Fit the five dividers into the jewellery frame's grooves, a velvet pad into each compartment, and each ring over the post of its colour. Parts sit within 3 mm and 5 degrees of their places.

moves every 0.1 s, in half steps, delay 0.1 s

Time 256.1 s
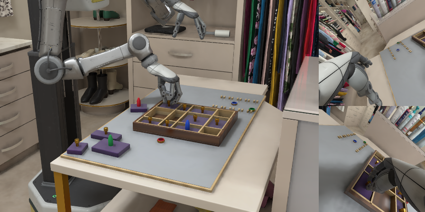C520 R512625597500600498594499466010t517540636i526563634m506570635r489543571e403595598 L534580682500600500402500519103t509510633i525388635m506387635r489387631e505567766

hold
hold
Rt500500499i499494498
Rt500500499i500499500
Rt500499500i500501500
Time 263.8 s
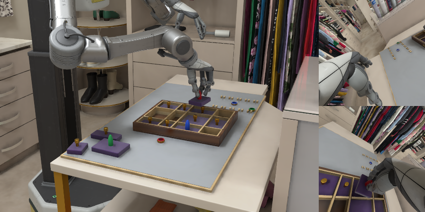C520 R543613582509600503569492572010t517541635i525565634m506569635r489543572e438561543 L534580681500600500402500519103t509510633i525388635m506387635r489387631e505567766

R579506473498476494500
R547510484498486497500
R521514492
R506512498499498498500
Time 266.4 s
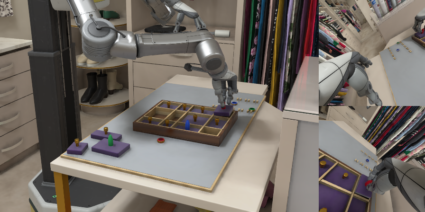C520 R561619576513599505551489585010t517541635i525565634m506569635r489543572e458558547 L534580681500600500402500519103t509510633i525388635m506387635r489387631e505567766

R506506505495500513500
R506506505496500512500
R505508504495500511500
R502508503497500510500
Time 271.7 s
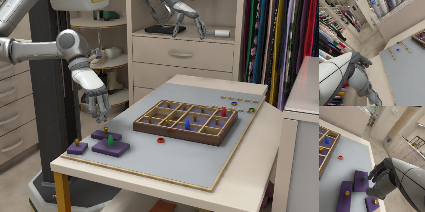C520 R456612526501600501557500418024t515530635i526570636m506571635r489543572e359568576 L534580681500600500402500519103t509510633i525388635m506387635r489387631e505567767

R418526465498530504500
R451528479498518501500
R477530492
R493522500
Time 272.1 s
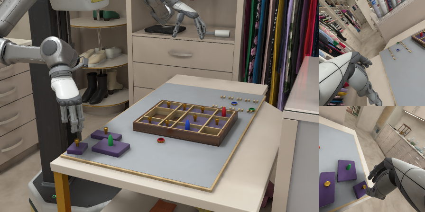C520 R442618519501600500541500409024t515530635i526570636m506571635r489543572e354568586 L534580681500600500402500519103t509510633i525388635m506387635r489387631e505567767

R497512502
hold
hold
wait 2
R498498501500502500500
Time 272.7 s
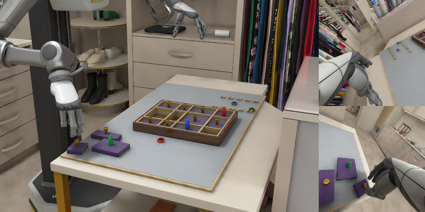C520 R442620519500600500541500409024t515530635i526570636m507571635r489543572e355570588 L534580681500600500402500519103t509510633i525388635m506387635r489387631e505567767

hold
hold
R498514501t500501500i500499500m500499500
R497528502e503506505
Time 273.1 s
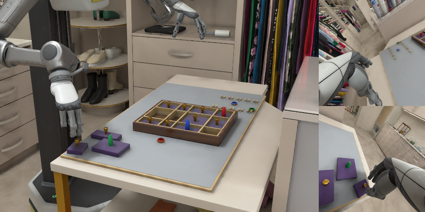C520 R441620519500600500540500408024t515530635i526570636m507571635r489543572e355570588 L534580681500600500402500519103t509510633i525388635m506387635r489387631e505567767

R497532502
R498528501
R500516503
R500504503
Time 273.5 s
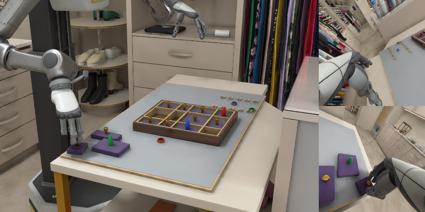C520 R441627519500600500540500408022t515531635i526570636m506570635r489543572e356571589 L534580681500600500402500519103t509510633i525388635m506387635r489387631e505567766

hold
hold
Rt501507500i500494499
Ri500492498
Rt501508500i499492498
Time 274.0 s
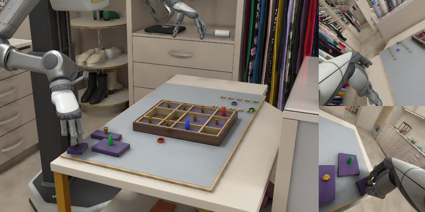C520 R441627519500600500540500408018t516534635i526567635m506570635r489543572e356572590 L534580681500600500402500519103t509510633i525388635m506387635r489387631e505567766

Rt501507500i499492497
Rt502509499i498492497
Rt502513497
Rt503515496
Ri499492497
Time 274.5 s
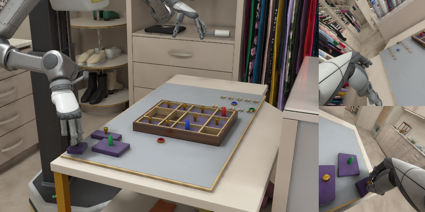C520 R441627519500600500540500408011t517539635i525562634m506570635r489543572e356572590 L534580681500600500402500519103t509510633i525388635m506387635r489387631e505567766

hold
Rt502512497
hold
hold
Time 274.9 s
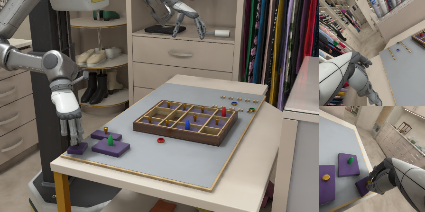C520 R441627519500600500540500408010t517541635i526564634m506570635r489543572e356572590 L534580681500600500402500519103t509510633i525388635m506387635r489387631e505567766

R501478502
R507454503500498500500
R523438505498492501500
R547434511498488501500
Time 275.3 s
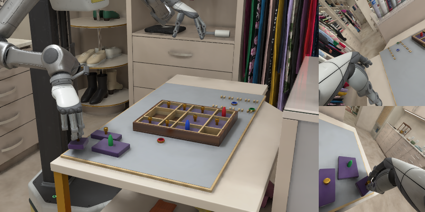C520 R443621519500600500541500409010t517541636i526564634m506570635r489543572e356571588 L534580681500600500402500519103t509510633i525388635m506387635r489387631e505567766

R573440517497480500500
R595450521497470500500e539494431
R609462523497462500500e550494422
R616472525496456498500e560494423
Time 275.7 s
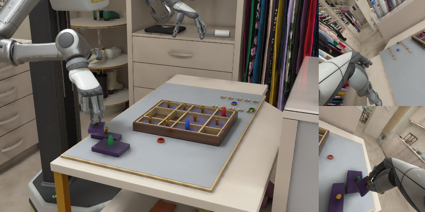C520 R459610522500600498556498417010t517541636i526564634m506570635r489543572e361569577 L534580681500600500402500519103t509510633i525388635m506387635r489387631e505567766

R619480526494452499500
R621486525494450499500
R621492525494448499500
R622496526493446500500
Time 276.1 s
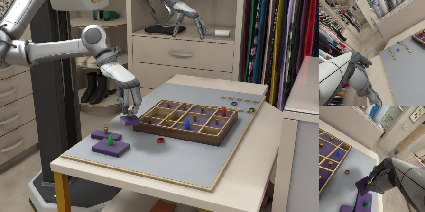C520 R484607527501600494580496441010t517541636i526564634m506570635r489543572e375568561 L534580681500600500402500519103t509510633i525388635m506387635r489387631e505567766

R622498526493446500500
R622498526493448500500
R622500526494448502500
R621504525494450502500
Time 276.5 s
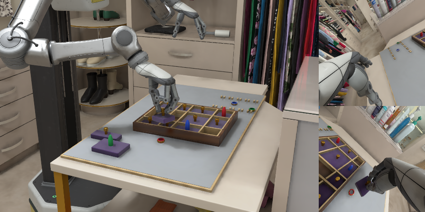C520 R510607532502599489597495475010t517541636i526564634m506570635r489543572e394565547 L534580681500600500402500519103t509510633i525388635m506387635r489387631e505567766

R619508526496454501500
R616514525496460501500
R602518523496468501500
R582524518497476500500
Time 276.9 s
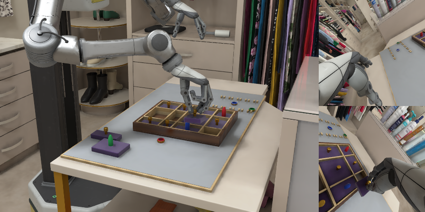C520 R535610537503599486600498507010t517541636i526564634m506570635r489543572e417560540 L534580681500600500402500519103t509510633i525388635m506387635r489387631e505567766

R551526513499486498500
R523526508499494498500
R506520505
R501508502
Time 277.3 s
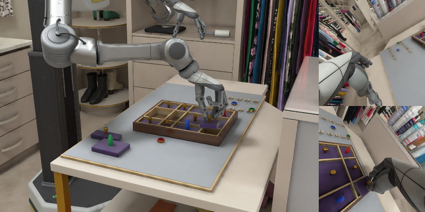C520 R544616539504599485599498516010t517541636i526564634m506570635r489543572e430561541 L534580681500600500402500519103t509510633i525388635m506387635r489387631e505567766

hold
R500498503
R500498503
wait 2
R500500503499502498500
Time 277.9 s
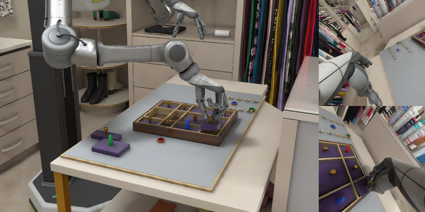C520 R545617539505599485599498515010t517541636i526564634m506570635r489543572e430562541 L534580681500600500402500519103t509510633i525388635m506387635r489387631e505567766

R501504502499506498500
R501506502499508498500
R501506502
R498506504
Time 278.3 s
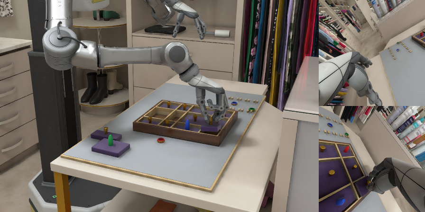C520 R545618538505599485599497512010t517541636i526564634m506570635r489543572e430564543 L534580681500600500402500519103t509510633i525388635m506387635r489387631e505567766

R496502508
R495500511
R498502504506500501500
R500506497512500504500
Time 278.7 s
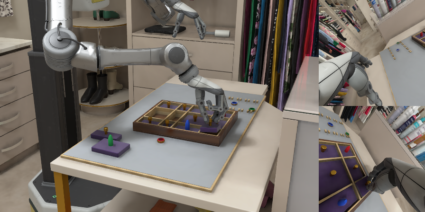C520 R545619540505599485599497512010t517541636i526564634m506570635r489543572e430565544 L534580681500600500402500519103t509510633i525388635m506387635r489387631e505567766

R503506493515500504500
R501506494513500505500
R501506494512500504500
R499506496511500502500
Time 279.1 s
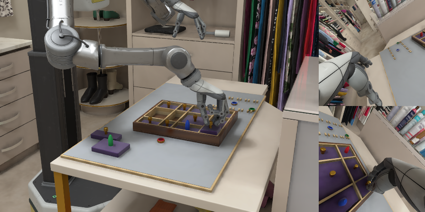C520 R545621538502600495599499511010t517541636i526564634m506570635r489543572e432563542 L534580681500600500402500519103t509510633i525388635m506387635r489387631e505567766

R500506497507500503500
R500508500
R498510501
R497510502
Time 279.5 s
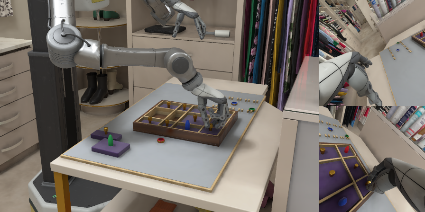C520 R545623538500600499599500511010t517541636i526564634m506570635r489543572e434562542 L534580681500600500402500519103t509510633i525388635m506387635r489387631e505567766

R498508501
R498508501
R498506501
hold
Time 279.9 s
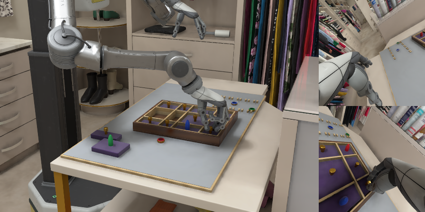C520 R545626538500600499599500511010t517541636i526564634m506570635r489543572e434563543 L534580681500600500402500519103t509510633i525388635m506387635r489387631e505567766

hold
Rt500501499i499493497
Ri499497499
Rt500499500i500501500
Rm500501500
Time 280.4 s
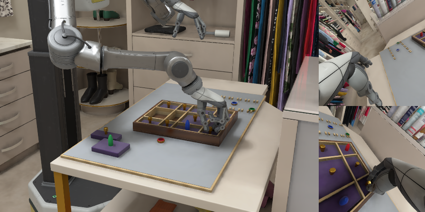C520 R545626538500600499599500511011t517539635i526564634m506570635r489543572e434563543 L534580681500600500402500519103t509510633i525388635m506387635r489387631e505567766

Ri500502500m500502500
Rt500499500
R500498503t500497500i500503500m500504500
Rt499492499i500507501m500506500
Rt499491499i500508501
Ri500505501m500502500
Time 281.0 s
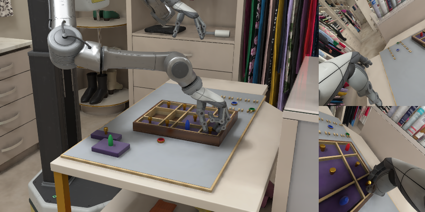C520 R545626538500600499599500511022t516535635i526570635m507575635r489543572e434563543 L534580681500600500402500519103t509510633i525388635m506387635r489387631e505567766

Rt500497499i500501500
Ri500499500
Ri500498500
Ri500498500
Ri500498500
hold
R497494502
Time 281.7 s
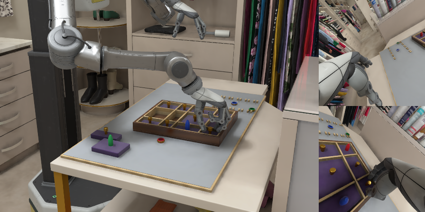C520 R545626538500600499599500511027t515530634i526571635m507576635r489543572e434563543 L534580681500600500402500519103t509510633i525388635m506387635r489387631e505567766

R497476502
R493458500500502500500
R478448496500506500500m500499500
R455452492500510500500m500498500
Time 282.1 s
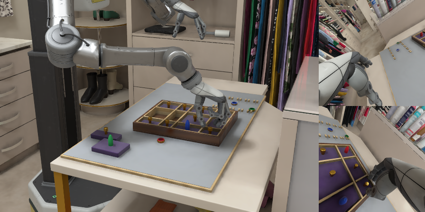C520 R544621538500600499599500510027t515530634i526571635m507576635r489543572e433561541 L534580681500600500402500519103t509510633i525388635m506387635r489387631e505567766

R422462484500520500500m500497500
R395474479502532499500m500497500
R379486475502540499500m500497500
R374494474500546500500m500497500
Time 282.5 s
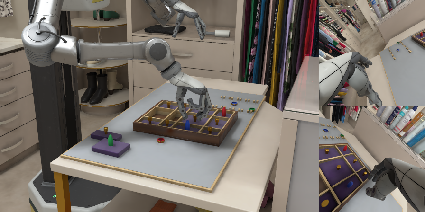C520 R527614534501600499600499493025t515530634i526571635m506573635r489543572e417560539 L534580681500600500402500519103t509510633i525388635m506387635r489387631e505567766

R374500474501550502500
R374502474501552502500
R375502473501550502500
R374502471500550503500
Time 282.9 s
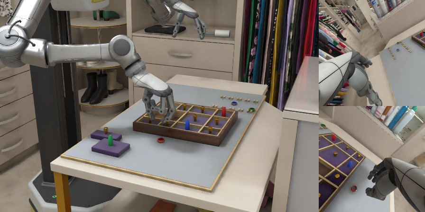C520 R501613528501600500591499459024t515530634i526571635m506570635r489543572e392563546 L534580681500600500402500519103t509510633i525388635m506387635r489387631e505567767

R375504473500546503500
R379508475498542501500
R395510479498532501500
R417512483500524503500
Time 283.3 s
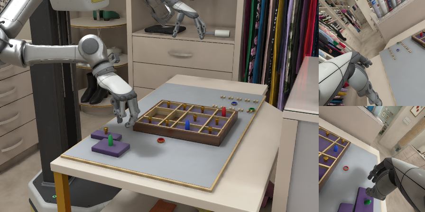C520 R476614522501600500574499432024t515530634i526571635m506570635r489543572e373565559 L534580681500600500402500519103t509510633i525388635m506387635r489387631e505567767

R449516490501514502500
R473518497
R490512500498502501500
R496506501
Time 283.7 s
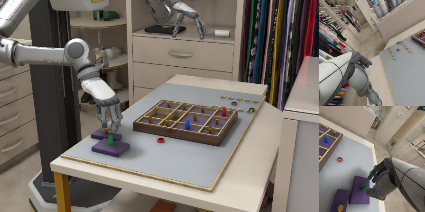C520 R467618520500600500568500427024t515530634i526571635m506570635r489543572e365565566 L534580681500600500402500519103t509510633i525388635m506387635r489387631e505567766

R497502502
hold
hold
hold
hold
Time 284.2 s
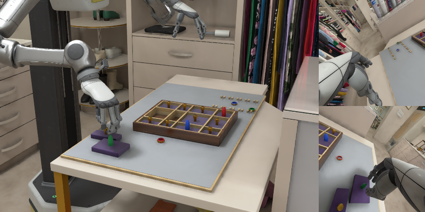C520 R467618520500600500568500426024t515530634i526571635m506570635r489543572e365566566 L534580681500600500402500519103t509510633i525388635m506387635r489387631e505567766

R500516503t500499500
R498534504t500504499i499498499m500498499r500500499
R497542502t500500501i500499500m500499500r500500499
R498536501t500502500i500499500m500499500
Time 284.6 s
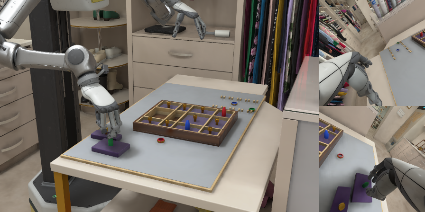C520 R466623520500600500568500426022t515531634i525570635m506570635r489544571e366567568 L534580681500600500402500519103t509510633i525388635m506387635r489387631e505567766

R498522501t500508498i500496499m500496499r500500498
Rt500501500i500500501m500501500r500500501
Rm500501500r500500501
Rt499496501i500502501
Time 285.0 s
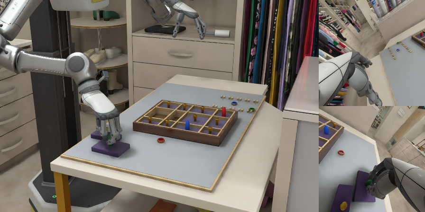C520 R467627520500600500568500426017t516535633i526569635m506568635r489543570e367569570 L534580681500600500402500519103t509510633i525388635m506387635r489387631e505567766

Rt501506500i500496500
R500498503t501505501i499492498
Rt501505501i499492498
Rt501506500i499492497
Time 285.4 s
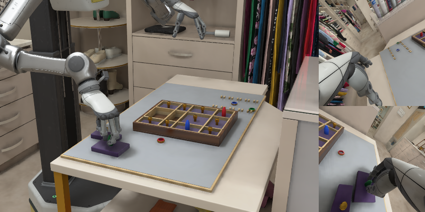C520 R467628520500600500568500426014t516537635i525565635m506569635r489544571e367569570 L534580681500600500402500519103t509510633i525388635m506387635r489387631e505567766

Rt502509499i499492497
Rt502512498
Rt503514496i499492497
Rt503515496
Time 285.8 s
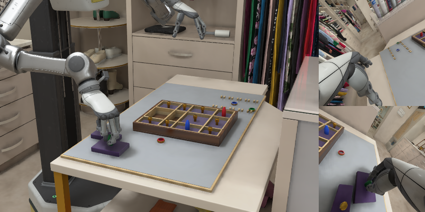C520 R467627520500600500568500426011t517539636i526564635m506569635r489544571e367570570 L534580681500600500402500519103t509510633i525388635m506387635r489387631e505567766

R498498501t502513496
hold
hold
R498474501
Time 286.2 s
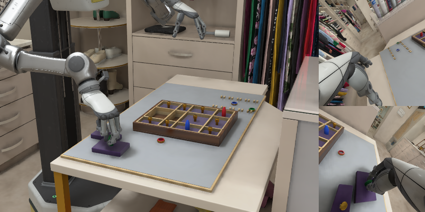C520 R467627520500600500568500426010t517541635i527565635m506569635r489544571e367570570 L534580681500600500402500519103t509510633i525388635m506387635r489387631e505567766

R501448504
R511426519500492500500
R522420538503480500500
R540436563503458500500
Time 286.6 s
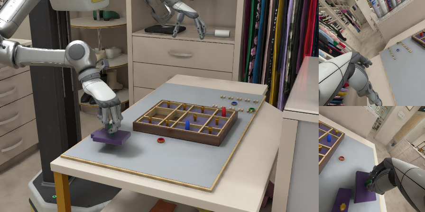C520 R468617523500600500570500429010t517541635i527565635m506569635r489544571e365566567 L534580681500600500402500519103t509510633i525388635m506387635r489387631e505567766

R553458582504440502500
R559478590506430501500
R558490589507426500500
R555498584507424500500
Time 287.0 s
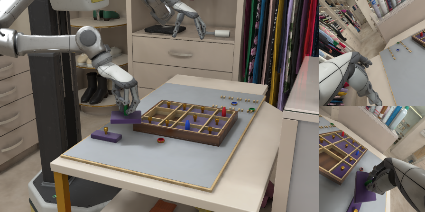C520 R479609539498600502593502464010t517541635i527565635m506569635r489544571e367556555 L534580681500600500402500519103t509510633i525388635m506387635r489387631e505567767

R553498582507422500500
R553498582508422497500
R555500584509424496500
R556502585509426496500
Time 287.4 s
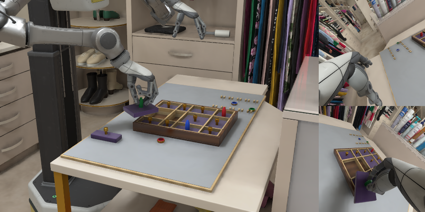C520 R490610556497600504598503519010t517541635i527565635m506569635r489544571e380544538 L534580681500600500402500519103t509510633i525388635m506387635r489387631e505567766

R559504586509430496500
R554510579508442497500
R545516566506456498500
R527520545504474499500
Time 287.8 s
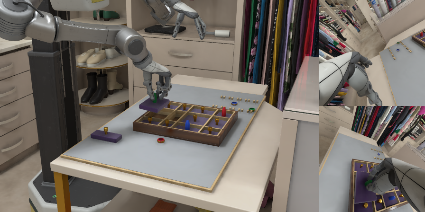C520 R502612573495600507580499561010t517541635i527565635m506569635r489544571e402538529 L534580681500600500402500519103t509510633i525388635m506387635r489387631e505567766

R512520521503488498500
R501516509
R498510504
hold
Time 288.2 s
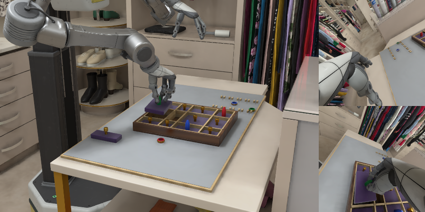C520 R504616577495600509574498567010t517541635i527565635m506569635r489544571e409543529 L534580681500600500402500519103t509510633i525388635m506387635r489387631e505567766

hold
hold
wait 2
R500500500500504500500
R502504499498508501500
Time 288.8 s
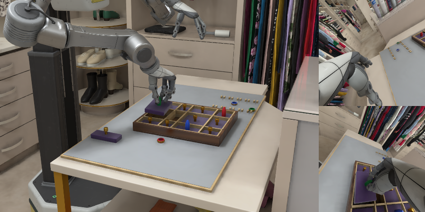C520 R505616577495600509574497567010t517541635i527565635m506569635r489544571e409543530 L534580681500600500402500519103t509510633i525388635m506387635r489387631e505567767

R503506500500512503500
R501508502
R500508500500504500500
R500504497
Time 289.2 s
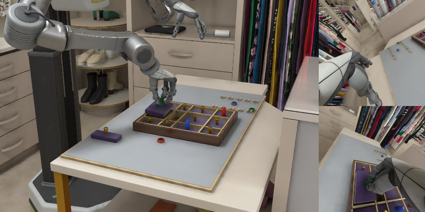C520 R505618577495599509578498562010t517541635i527565635m506569635r489544571e409545531 L534580681500600500402500519103t509510633i525388635m506387635r489387631e505567767

R501500494
R501500494496500498500
R498504501492500496500
R496508508491500494500
